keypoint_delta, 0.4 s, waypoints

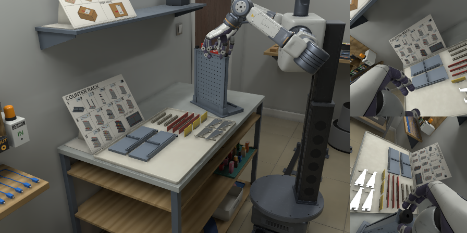R 270 422 1812, 0 100 1, -84 1 -54, 28, tips 15 25 124, 24 67 125, 7 69 125, -10 42 58, -22 41 52. L 163 334 1397, 0 100 0, 97 0 -25, 33, tips 15 -23 125, 24 -70 125, 6 -71 125, -10 -40 66, -21 -39 59. Base. Camera 791, -1 40 92, 100 2 0

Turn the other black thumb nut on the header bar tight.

R499500501472499522527499472t500499500i499502500m500500500r500501506l501499506 L500500499504501500495501502t500500500i500500501m500500500r499500500l501500500
